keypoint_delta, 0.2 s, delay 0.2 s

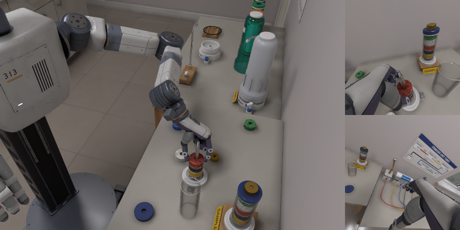R -275 384 254, 0 100 0, 81 0 -58, 96, tips 15 -12 123, 21 106 124, 4 106 125, -13 107 122, -28 104 102. L 81 700 552, -2 91 -41, -100 0 4, 26, tips 15 -18 124, 15 -73 125, 7 -45 63, -10 -43 56, -22 -41 51. Base. Camera 800, 0 68 73, 100 -1 0

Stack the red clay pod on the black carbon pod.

R500500500 L500499509484500502516501500t500512500i500487500m500501505r500503502l501502502
